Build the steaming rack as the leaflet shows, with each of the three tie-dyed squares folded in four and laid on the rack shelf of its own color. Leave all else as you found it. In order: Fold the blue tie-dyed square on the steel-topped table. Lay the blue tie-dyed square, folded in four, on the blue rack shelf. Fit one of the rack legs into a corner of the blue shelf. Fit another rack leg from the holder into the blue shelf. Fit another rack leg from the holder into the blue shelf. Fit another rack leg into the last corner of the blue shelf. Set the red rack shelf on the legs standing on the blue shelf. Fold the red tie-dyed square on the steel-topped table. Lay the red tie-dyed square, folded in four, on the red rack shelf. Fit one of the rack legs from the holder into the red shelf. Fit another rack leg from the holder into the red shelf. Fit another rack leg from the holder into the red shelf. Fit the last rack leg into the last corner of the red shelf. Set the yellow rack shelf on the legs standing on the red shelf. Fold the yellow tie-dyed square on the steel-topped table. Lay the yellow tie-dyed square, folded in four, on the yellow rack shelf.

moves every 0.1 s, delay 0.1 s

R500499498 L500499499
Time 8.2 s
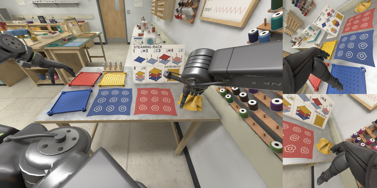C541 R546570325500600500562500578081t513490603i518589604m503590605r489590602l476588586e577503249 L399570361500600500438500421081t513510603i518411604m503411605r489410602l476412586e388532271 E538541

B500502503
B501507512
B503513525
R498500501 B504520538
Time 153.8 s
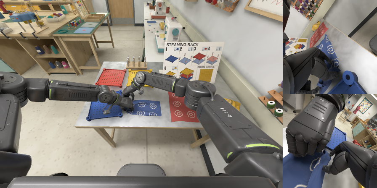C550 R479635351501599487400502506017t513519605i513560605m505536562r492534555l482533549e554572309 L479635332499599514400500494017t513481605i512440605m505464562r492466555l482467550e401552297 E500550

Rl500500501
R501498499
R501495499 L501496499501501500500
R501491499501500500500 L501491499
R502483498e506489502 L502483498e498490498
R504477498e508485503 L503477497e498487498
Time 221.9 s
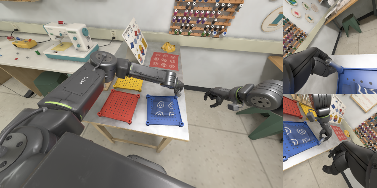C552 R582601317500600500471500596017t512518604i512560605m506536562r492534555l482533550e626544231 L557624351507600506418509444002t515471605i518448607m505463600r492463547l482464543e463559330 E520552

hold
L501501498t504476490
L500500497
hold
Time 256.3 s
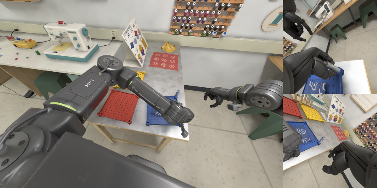C552 R582601318500600500471500596017t512518604i512560605m506536562r492534555l482533550e626544231 L556625303507600504410508458017t512477605i521449606m505447605r491464547l481465543e468562328 E520552

Lt501504499r500503504l501502505
Lr500501505l500501503
hold
Ll500500501
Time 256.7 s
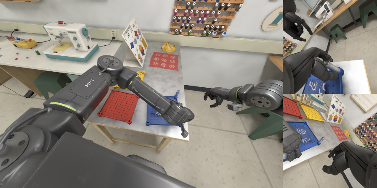C552 R582601318500600500471500596017t512518604i512560605m506536562r492534555l482533550e626544231 L556625303507600504410508458033t513483604i520438605m505438605r492467553l482466548e468562328 E520552

Li500501500r500500502l500500501
hold
Lr500500501l500500501
hold
L498495499
L498489499
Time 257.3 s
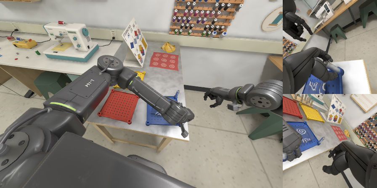C552 R582601318500600500471500596017t512518604i512560605m506536562r492534555l482533550e626544231 L556625303507600504410508458032t513483604i520439605m505438605r492466555l481466549e468562328 E520552

L499483499
L499481499
L499479499
L499479500
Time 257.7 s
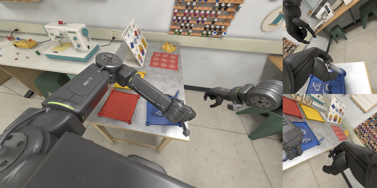C552 R582601318500600500471500596017t512518604i512560605m506536562r492534555l482533550e626544231 L556619303508600504410508458032t513483604i520439605m505438605r492466555l481466549e468559329 E520552

L499480500
L499480499
L499484499
L499490499
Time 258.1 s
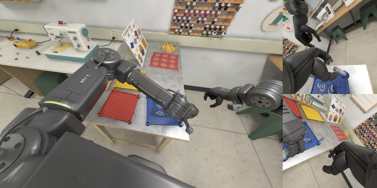C552 R582601318500600500471500596017t512518604i512560605m506536562r492534555l482533550e626544231 L556613303508600504409508458032t513483604i520439605m505438605r492466555l481466549e467555329 E520552

L499495500e501494500
hold
hold
hold
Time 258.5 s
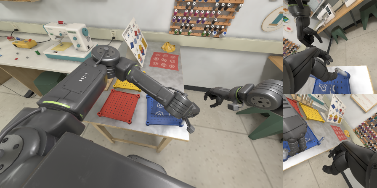C552 R582601318500600500471500596017t512518604i512560605m506536562r492534555l482533550e626544231 L556611303507600504410508458032t513483604i520439605m505438605r492466555l481466549e467553329 E520552

L493498503500499500500
L487496508500497500500
L476493516500494500500
L468490522500492499500
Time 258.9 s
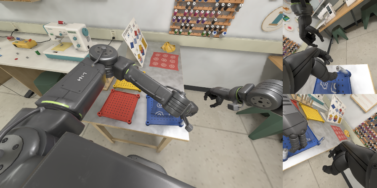C552 R582601318500600500471500596017t512518604i512560605m506536562r492534555l482533550e626544231 L553610305507600504410508456032t513483604i520439605m505438605r492466555l481466549e465552330 E520552

L460488528500490499500e457490504
L456487531500489500500
L454488532500488500500
L454489533500488500500
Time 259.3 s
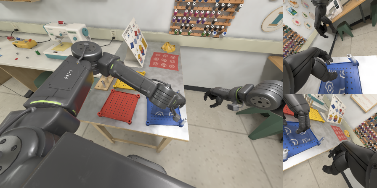C552 R582602317500600500471500596017t512518604i512560605m506536562r492534555l482533550e626544231 L541607314508600505416509446032t513483604i520439605m505438605r492466555l481466549e452550331 E520552

L454490533500488500500e449490493
L454491533500488501500
L454493533500488501500
L453496533500487501500
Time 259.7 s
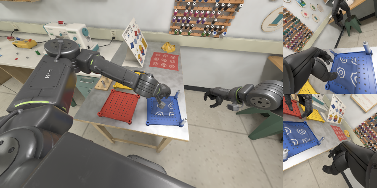C552 R582602317500600500471500596017t512518604i512560605m506536562r492534555l482533550e626544231 L525603326507600506425509435032t513483604i520439605m505438605r492466555l481466549e434547329 E520552

L453498533500487500500
L453499533500487500500
L453500533500487500500e461499480
L453500534500487501500
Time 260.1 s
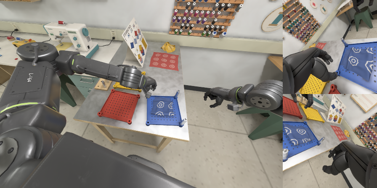C552 R582601318500600500471500596017t512518604i512560605m506536562r492534555l482533550e626544231 L509603337507600506435509424032t513483604i520439605m505438605r492466555l481466549e418547323 E520552

L454500534500487501500
L453500534500487501500
L453500534500487500500
L453500534501487500500
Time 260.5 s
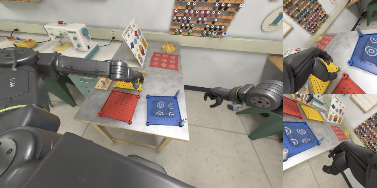C552 R582601318500600500471500596017t512518604i512560605m506536562r492534555l482533550e626544231 L494603349505600507448508415032t513483604i520439605m505438605r492466555l481466549e406547316 E520552

L453500533501487500500
L453500533501487501500e483499483
L453500533500487501500
L454500534500487501500
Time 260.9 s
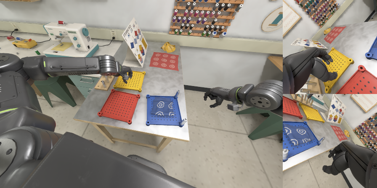C552 R582601318500600500471500596017t512518604i512560605m506536562r492534555l482533550e626544231 L478603361504600508461509408032t513483604i520439605m505438605r492466555l481466549e398548309 E520552

L454500533500487500500
L454500533501487500500
L454501533501487500500
L454501533501487500500
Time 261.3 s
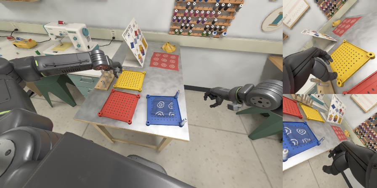C552 R582601318500600500471500596017t512518604i512560605m506536562r492534555l482533550e626544231 L462603373503600508475508403032t513483604i520439605m505438605r492466555l481466549e394548304 E520552

L455501533500486501500
L455501533500487501500
L453503534501488501500e504498502
L451506536501489500500
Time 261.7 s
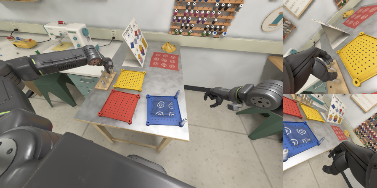C552 R582601318500600500471500596017t512518604i512560605m506536562r492534555l482533550e626544231 L446604385501600508491508401032t513483604i520439605m505438605r492466555l481466549e393549303 E520552

L449511537501490500500
L451517536501490500500
L461523528501491501500
L474528519501493501500
